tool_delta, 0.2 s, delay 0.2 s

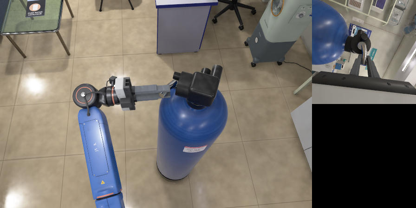R 42 699 388, 100 -8 5, -9 -98 15, 22. Camera 2026, 1 90 44, 100 -1 0

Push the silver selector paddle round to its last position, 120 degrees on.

R504519506508503461478
